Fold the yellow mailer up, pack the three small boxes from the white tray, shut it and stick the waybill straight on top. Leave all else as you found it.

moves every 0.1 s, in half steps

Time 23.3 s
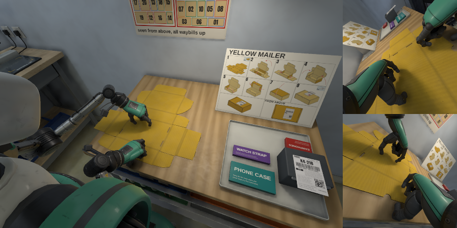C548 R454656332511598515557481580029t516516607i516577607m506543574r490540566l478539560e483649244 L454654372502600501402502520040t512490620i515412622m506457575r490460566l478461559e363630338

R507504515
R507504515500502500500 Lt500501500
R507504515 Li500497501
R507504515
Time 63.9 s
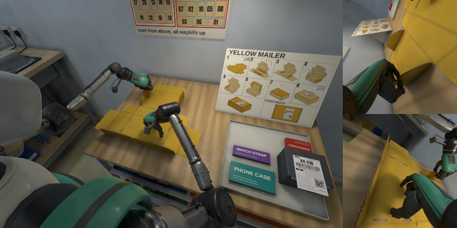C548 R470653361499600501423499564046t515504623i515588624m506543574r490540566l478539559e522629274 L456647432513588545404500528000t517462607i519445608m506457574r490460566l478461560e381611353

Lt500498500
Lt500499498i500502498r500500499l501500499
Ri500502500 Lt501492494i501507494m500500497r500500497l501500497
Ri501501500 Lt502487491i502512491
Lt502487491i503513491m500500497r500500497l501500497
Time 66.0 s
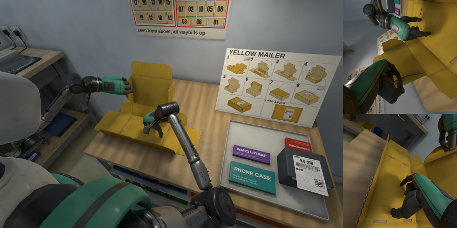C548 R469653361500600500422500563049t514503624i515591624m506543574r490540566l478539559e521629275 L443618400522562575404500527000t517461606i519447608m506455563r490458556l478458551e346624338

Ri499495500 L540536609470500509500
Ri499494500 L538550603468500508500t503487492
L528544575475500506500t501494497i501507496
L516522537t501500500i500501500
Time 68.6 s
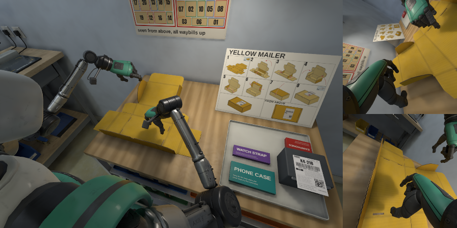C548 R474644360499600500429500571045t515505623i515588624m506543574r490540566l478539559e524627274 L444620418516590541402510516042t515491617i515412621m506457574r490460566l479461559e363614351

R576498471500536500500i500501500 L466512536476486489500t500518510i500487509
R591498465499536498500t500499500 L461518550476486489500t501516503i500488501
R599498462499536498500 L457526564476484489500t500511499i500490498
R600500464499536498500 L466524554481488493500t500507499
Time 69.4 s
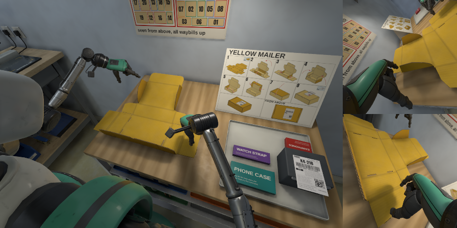C548 R510644346500600500473500596047t515504623i515589624m506543574r490540566l478539559e537618246 L435625431520595525402520502072t515512623i515394623m506457574r490460566l479461559e365610354

R517552494
R504560500498504501500
R500544500
R500524500
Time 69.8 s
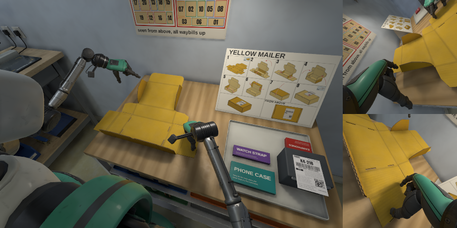C548 R511653346499600500476500597047t515504623i515588624m506543574r490540566l478539559e535620242 L435626431520595525402520502072t515512623i515394624m506457574r490460566l479461559e365610353

R498518497i500501500
R499520498 L500500500499500498500
hold
R501520497t499500500 L504502502
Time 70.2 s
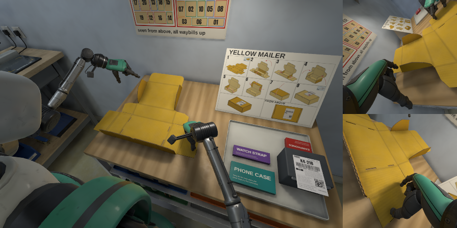C548 R511653346500600500477500597047t515504623i515588624m506543574r490540566l478539559e535620242 L435625430521595525402521502072t515512623i515394624m506457574r490460566l479461559e365610353

Rt499500500
Ri500502501
hold
hold
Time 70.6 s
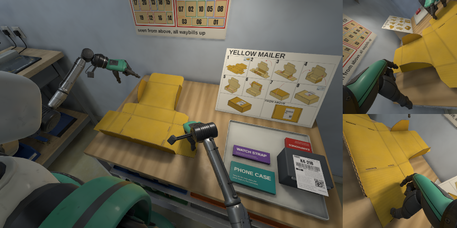C548 R510653346499600501477499597046t514504623i515589624m506543574r490540566l478539559e535620242 L435625430521595525402521502072t515512623i515394624m506457574r490460566l479461559e365610353

L501498502
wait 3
Ri501503500
hold
Rt499500500
Rt498500500
hold
Ri501503500
Ri501503499
hold
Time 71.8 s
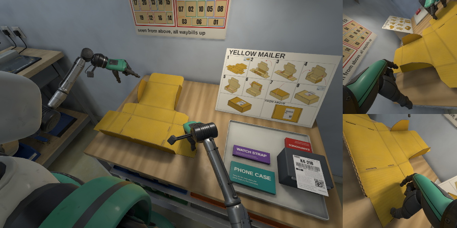C548 R511653346499600501477499597046t514505623i515589624m506543574r490540566l478539559e535620242 L435625430521595525402521502072t515512623i515394624m506457574r490460566l479461559e365610353

hold
Rt498499500
Lt514492502i501495498m500500505
Lt545464498i504482492m498492528r500501513l500501503
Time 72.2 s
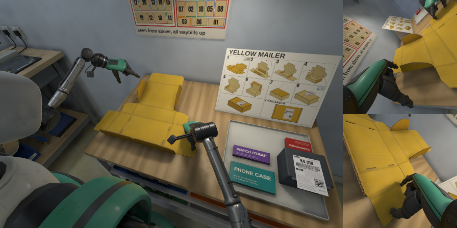C548 R511653346500600500477500597047t514505623i515589623m506543574r490540566l478539559e535620242 L435625430521595525402521502070t523509624i516391623m506457577r490460567l479461559e365610353

Ri501503501 Lt559434482i508474485m497452550r497478546l497495527
Lt542413461i509471478m497407534r491428549l489463544
Lt502417453i508479482m498405503r493397515l477429529
Lt481446468m502439481r495417486l483424499
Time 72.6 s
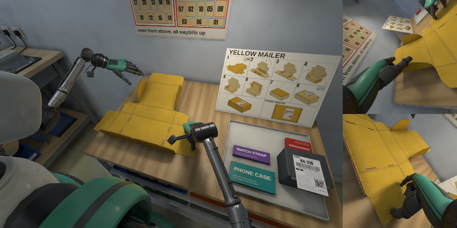C548 R511653346499600501477499597046t514504623i515589624m506543574r490540566l478539559e535620242 L435625430521595525402521502036t574413583i525362603m502363616r482377614l461411604e365610353

R499520498497498499500t498499500 Lt482476486i502495495m502479486l494456488
Lt490494499i501501501m502502501r500492493l500490493
Lt493505509i501512510m501547519r501517512l501505504
Lt488513515i503515513m501595499r505571519l506535513
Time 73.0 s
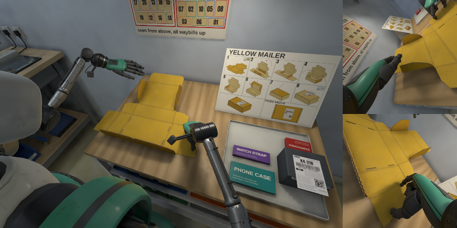C548 R511653346500600501477499597047t514504623i515589624m506543574r490540566l478539559e535620242 L435625430521595525402521502014t556402582i527366607m505381624r483368608l460388595e365610353

Lt480519515i503521514m501596458r507602484l516570494
Rt498499501 Lt478516509i502515509m500558442r507583449l518570462
Lt486510503i500511506m500516459r503537445l506541453
Rt498498501 Lt493504501i499509504l505509467
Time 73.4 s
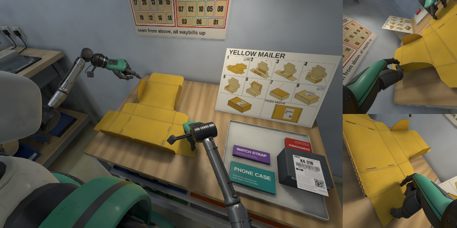C548 R510653346500600500477500597047t514504624i515589624m506543574r490540566l478539559e535620242 L435625430521595525402521502000t533420594i529385619m505461570r490464566l476463561e365610353

Lt499503501m500500493l504499491
R501520497 L501504502m500499495r500499495l502500496
L485528514493496493500t500502500
L466554526483492484500t500501500r500499497
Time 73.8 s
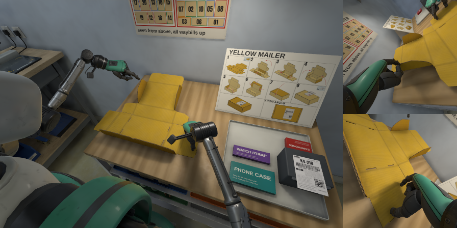C548 R511653346500600500477500597046t515505624i515589624m506543574r490540566l478539559e535620242 L433629432523595522403524499000t533422595i529390621m505460564r490463559l478463555e365611353

Rt498498499i500503500 L462570530478490480500
L470570528480488479500
Rt498498499 L479568520480488479500
L490566514480490479500
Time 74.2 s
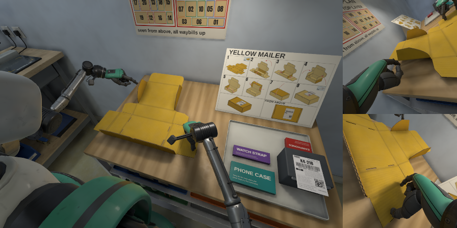C548 R510653346500600501476499597047t514504623i515589624m506543574r490540566l478539559e535620242 L427643436536593510408537487000t533422595i529390621m505460564r490462559l478463555e366612352

L501568506488492484500
R502520499 L512568500496494493500
L524564497501494497500
L539556495502494496500
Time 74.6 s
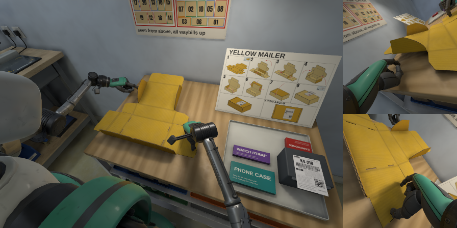C548 R510653346500600501476499597047t514504623i515589624m506543574r490540566l478539559e535620242 L430656436542590508412543481000t533422595i529390621m505460564r490462559l478463555e370615351

L567544491501496494500
L592530492
L571516496
Rt498499501 L531506500
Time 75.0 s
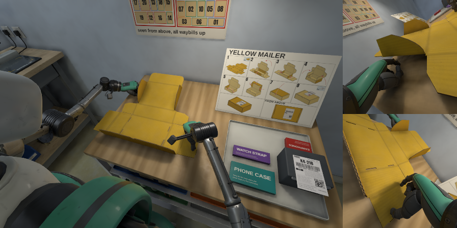C548 R511653346500600501476499597047t515504623i515589624m506543574r490540566l478539559e535620242 L444661434543590509413544480000t533422595i529390621m505460564r490462559l478463555e378616350

Rt498499501 L503502501502500499500
hold
hold
L514476500503500489500
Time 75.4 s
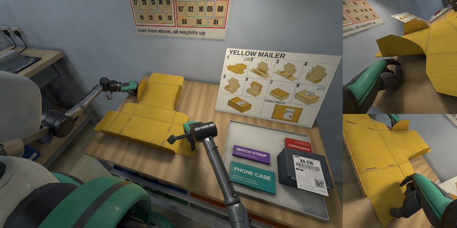C548 R510653346500600500476500597047t515504624i515589624m506543574r490540566l478539559e535620242 L444661434545589510413546481000t533422595i529390621m505460564r490462559l478463555e378617350

L522454498505500478500
L522438493505504471500
L514434489505510471500
L507432484503516479500
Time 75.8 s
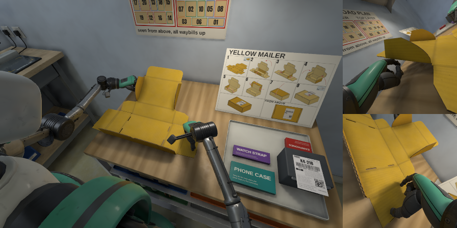C548 R510653346500600500476500597047t515504624i515589624m506543574r490540566l478539559e535620242 L449647432562578511423563486000t533422595i529391621m505460564r490462559l478463555e378619348

Ri500504500 L498436478502520487500
L489440471500524493500i500499500
L485442465500524496500
L483442454499524498500i501499500
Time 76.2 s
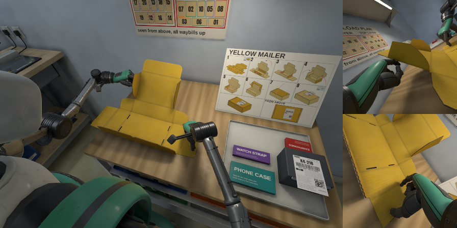C548 R510653346500600500476500597047t514504624i515589624m506543574r490540566l478539559e535620242 L446634425567575501425567499000t533422595i528390621m505460564r490462559l478463555e375618349

Rt498499499 L482444445497524499500
L480452437497526499500
L477460429498524501500
L473474423501520509500e457526477
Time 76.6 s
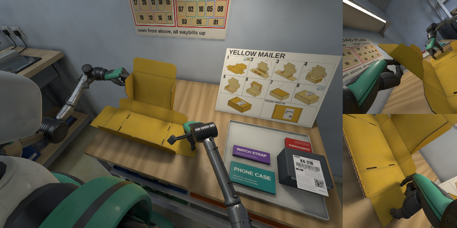C548 R510653346500600501476499597047t514504623i515589624m506543574r490540566l478539559e535620242 L441624410565575490426566511000t533422595i528390622m505460564r490462559l478463555e370622346

L471486419502516515500e450526472
L471494419502514518500
L471498424503512520500
L474508431504510526500
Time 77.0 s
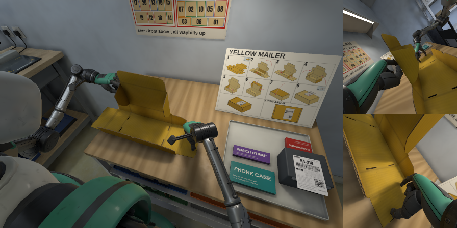C548 R510653346500600501476499597047t514504623i515589624m506543574r490540566l478539559e535620242 L434623393553584487419555520000t533422595i528390622m505460564r490462559l478463555e359627340

L475518440507504534500
L479532454509502537500i502500499
L484542467509502537500i502500499
R502522499t499499501 L494546483507500538500i502502500
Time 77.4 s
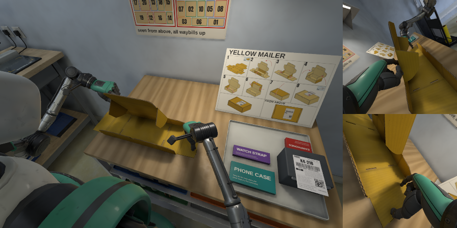C548 R510653346500600501476499597047t514504623i515589624m506543574r490540566l478539559e535620242 L428630384530595492408531524000t533422595i529388620m505460564r490462559l478463555e351627337

Ri500504499 L499544494507500538500
L503542501510500539500
Rt499499500 L504540502510500539500i500502501
L505534504508500535500
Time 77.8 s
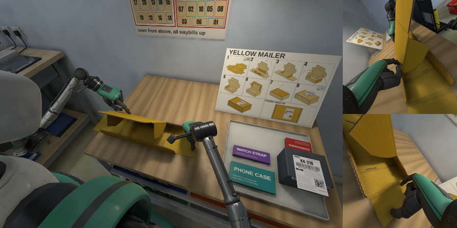C548 R510653346500600499476501597049t514504624i515592623m506543574r490540566l478539559e535620243 L427638384503600499403503525000t533422595i530388620m505460564r490462559l478463555e351624340

Ri500500501 L509528506507500531500
L511524510508500528500i500503501
Ri501499501 L513518513507500526500i500503502
L508514509504502518500
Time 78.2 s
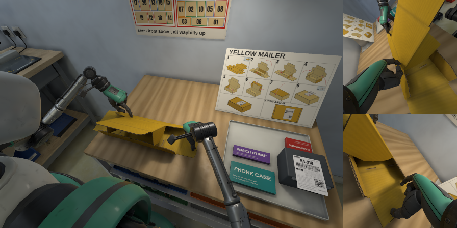C548 R510653346500600500476500597048t514504623i515592624m506543574r490540566l478539559e535620242 L428641386486599503404485525000t533422595i532389621m505460564r490462559l478463555e355621344

Ri501498500
Ri500497500 Li497504502
Ri500496500 Li497503501
Li496503501
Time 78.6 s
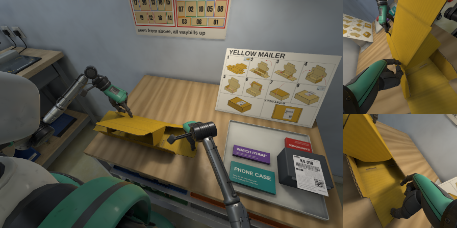C548 R510653346500600500476500597049t514504623i515592624m506543574r490540566l478539559e535620242 L428641386486599503404485526000t533422595i533389621m505460564r490462559l478463555e356621345

Ri501495501 L502514503502498503500i496504501
L497508507500492496500i495505502
Ri501494501 L494502509497488488500i494505502
Rt499500501i501494501 L494498513498486482500
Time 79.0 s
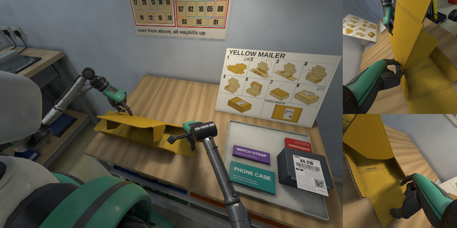C548 R510653346500600500476500597049t514503623i515591624m506543574r490540566l478539559e535620242 L428641387493600500402493521000t533422595i527392622m505460564r490462559l478463555e354622343

Ri500493501 L497492514498488478500i497503501
Rt499502501 L499490517497490476500i499502501
L502492522496490474500i500501500
Rt499502500i500493500 L506494529498490473500i501500500
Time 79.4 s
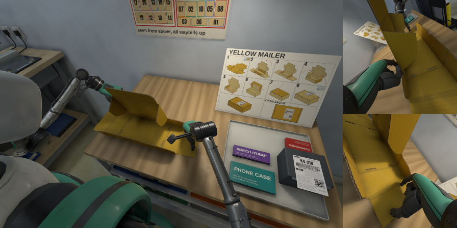C548 R510653346500600500476500597049t514503624i515591624m506543574r490540566l478539559e535620242 L428639391511599498401511512000t533422595i525394623m505460564r490462559l478463555e351625340

R501516494 L509496534498492473500i501499500
R502492496 L513502536498494473500i502498500
R502462496t500502500 L513508536499494475500i502498499
R502434499t500501500i501498500 L509512537499494475500i502499499
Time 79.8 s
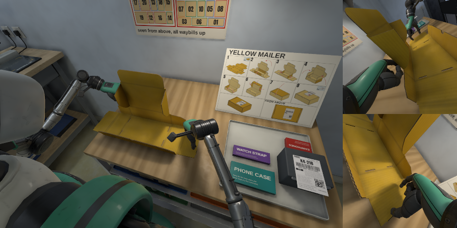C548 R511648346500600499476501597044t514505624i515584624m506543574r490540566l478539559e536619243 L432640398529596497405529507000t533422595i527392622m505460564r490462559l478463555e353627338

R497430499500496500500i500504500 L503516538499496479500i502499499
R492454503500482500500t501499500 L491520543
R484480505500468500500t501499499 L487520539501500502500i501499500
R475494509500462500500i500502500 L489514524
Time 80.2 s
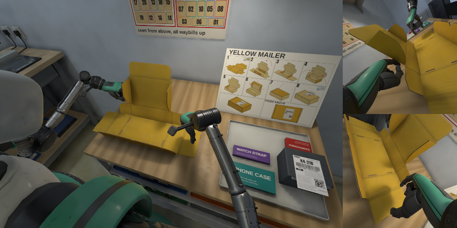C548 R508640346500600499462501592046t514505624i515588624m506543574r490540566l478539559e538617247 L430644407535594497406535506000t533422595i529390621m505460564r490462559l478463555e357626340

R466496509501460502500
R454496512499460503500
R447496517500460500500
R442498520500460500500
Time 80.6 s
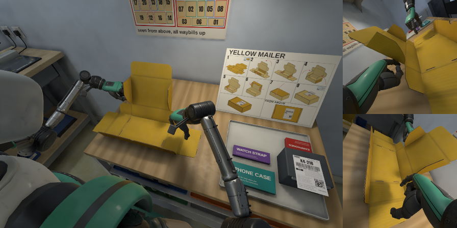C548 R499639350500600500437500577047t515504623i515589624m506543574r490540566l478539559e536619256 L430644407534594497406534506000t533422595i529390622m505460564r490462559l478463555e357626341

R437498520501460502500
R436498521501460502500
R433500525500462500500
R421508533500466500500
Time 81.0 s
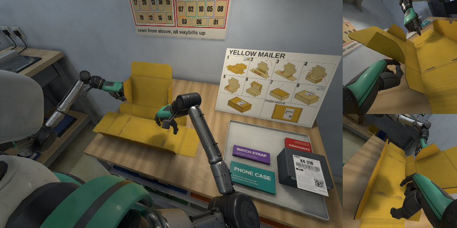C548 R485639355500600500417500556047t515504623i515589624m506543574r490540566l478539559e532621269 L430644407534594497406534506000t533422595i529390622m505460564r490462559l478463555e357626341

R411518539498468501500
R418528539501470502500
R435538531501472502500
R463552516501484502500
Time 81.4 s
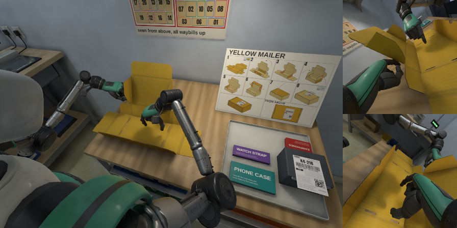C548 R469646362500600499407500537047t515504623i515589624m506543574r490540566l478539559e523623282 L430644407534594497406534506000t533422595i529390622m505460564r490462559l478463555e357626341

R489558505
R499548498
R502532499502500499500
R502520499
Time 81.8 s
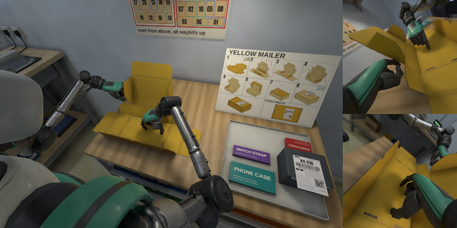C548 R468653363499600500407499537047t515504623i515589624m506543574r490540566l478539559e521626281 L430644407534594497406534506000t533422595i529390622m505460564r490462559l478463555e357626341

R502522499
hold
Rt499500500
Rt498501500
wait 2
R502524499
R502526499
R502528499t497501500
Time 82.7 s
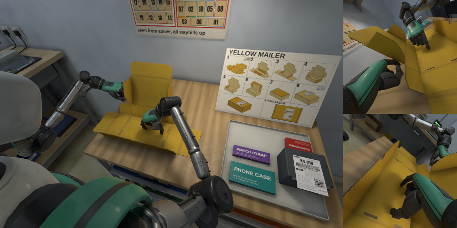C548 R468653363500600501407500537047t515504623i515589624m506543574r490540566l478539559e521626281 L430644406534594497406534506000t533422595i529390622m505460564r490462559l478463555e357626340

hold
hold
Rt499502500i500501500 L478502514501496513500
R504530500i500502500 L454502521502492527500
L449500520506490532500
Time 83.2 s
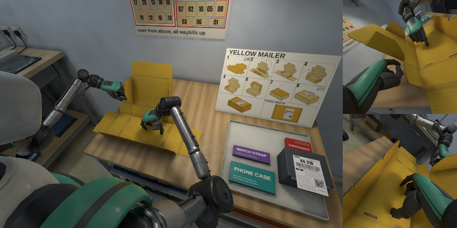C548 R468653363500600501407500537047t515504623i515589624m506543574r490540566l478539559e521626282 L425644408525597499403525504000t533422595i529390622m505460564r490462559l478463555e355624342

R502530499t498501500 L457504515506490532500
L466506509504490533500
L473506502503492531500
L480508487497500518500
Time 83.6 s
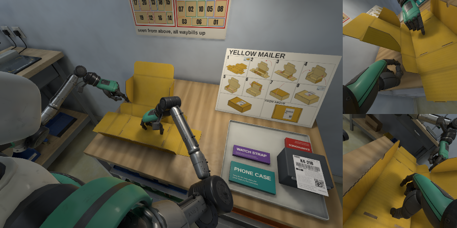C548 R468653363500600501407500537047t515504623i515589624m506543574r490540566l478539559e521626282 L416645410503600504400503498000t533422595i529390622m505460564r490462559l478463555e350620343

Ri499501501 L484510467491506508500
L482502457491504501500
L482492448496500500500
L485498431498490501500
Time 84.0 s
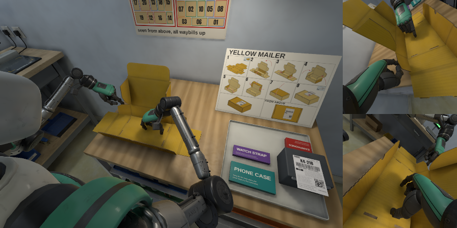C548 R468653363500600501407499537047t515504623i515589624m506543574r490540566l478539559e521626281 L412645401500600500400500499000t533422595i528389621m505460564r490462559l478463555e345622339

Ri500502500 L496506418498478501500
L522506418500470496500i501501500
L547500431500466493500i502501500
L552498456500470493500
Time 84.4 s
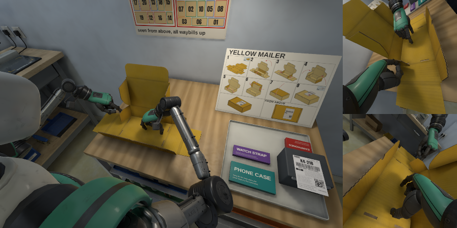C548 R468653363500600501407500537047t514504623i515589624m506543574r490540566l478539559e521626281 L415645384502600501402502479000t533422595i528392622m505460564r490462559l478463555e336627327

Ri500503500 L548498479500478493500
L546502495502482492500
L548504501502480492500i501498499
L551512510504476491500
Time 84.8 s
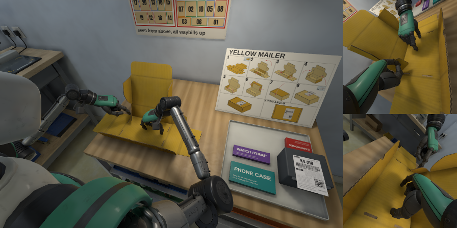C548 R468653363500600501407500537047t514504623i515589624m506543574r490540566l478539559e521626281 L425644380507600503407508464000t533422595i529392622m505460564r490462559l478463555e339631325

L556520517505470490500i500497499e540532485
L548526517505468490500
L536524513506468491500
Rt498501501 L519516512504480495500
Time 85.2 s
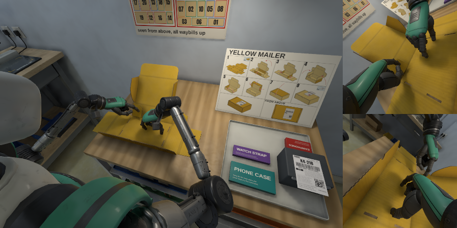C548 R468653363500600501407500537047t514504623i515589624m506543574r490540566l478539559e521626282 L435648383513599509418516445000t533422595i529390621m505460564r490462559l478463555e346637321

Ri500503501 L508508509
Rt499501501
L499502503500502500500i499499500
L483490492498510501500
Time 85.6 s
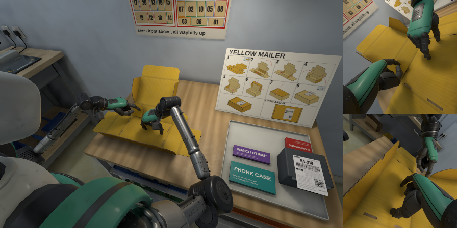C548 R468653363500600501407499537047t515504624i515588625m506543574r490540566l478539559e521626281 L436649383514599510420517443000t533422595i529389621m505460564r490462559l478463555e347637321

L464480484498522504500
L448478488496532505500
Ri501504499 L441482499496538505500i500501500
Rt499502500i501505499 L440490514498540504500
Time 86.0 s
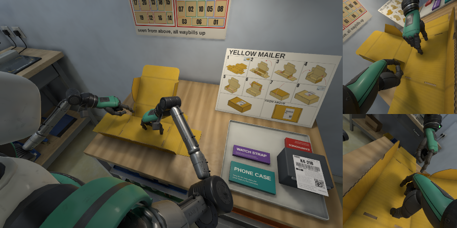C548 R468653363500600501407500537047t515504624i515588625m506543574r490540566l478539559e521626281 L426644380513599506409514460000t533422595i528389621m505460564r490462559l478463555e338632322

L446494527498540501500
Ri500505500 L458496538497538499500
Rt498502500 L467494542498538501500
L464480529504534507500
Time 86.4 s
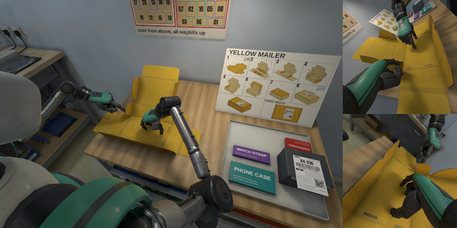C548 R468653363500600501407500537047t515504624i515589624m506543574r490540566l478539559e521626282 L417643387513599502402514487000t533422595i529390621m505460564r490462559l478463555e335626327

L458464512511530510500
L456452501512528511500
L456450497512526511500
L460464480512520509500
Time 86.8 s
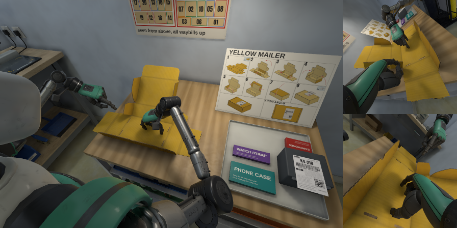C548 R468653363500600501407500537047t515504623i515589624m506543574r490540566l478539559e521626282 L407634388507599509401507509000t533422595i529390621m505460564r490462559l478463555e332620331

Ri500505500 L465480458512514504500
L467492428511512503500e453500444
L471494408511512503500e453506425
L477496394511512503500e459512415
